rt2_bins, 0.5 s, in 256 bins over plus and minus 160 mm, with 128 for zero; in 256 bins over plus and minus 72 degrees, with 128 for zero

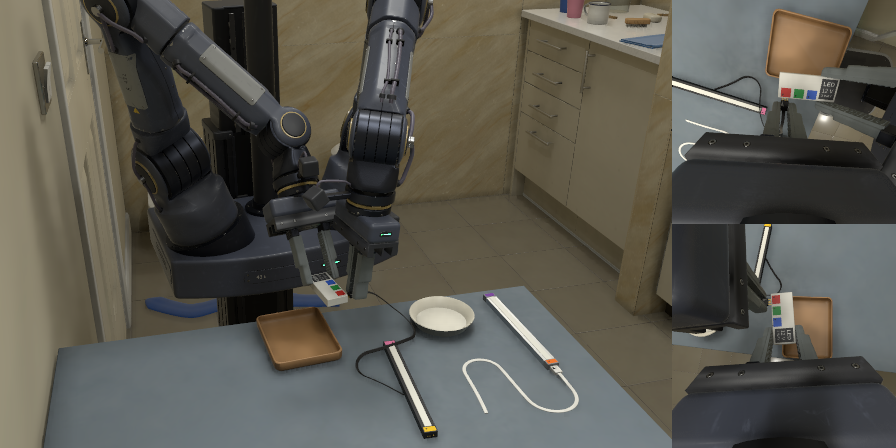R 428 -61 91, 60 2 -80, 4 -100 1, 31. L 482 -24 90, 2 -13 -99, -100 -4 -2, 10. Camera 1316 -406 623, -83 35 -43, 39 92 0

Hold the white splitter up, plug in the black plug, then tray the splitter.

0 128 131 128 130 128 132 255 128 122 128 127 128 128 254
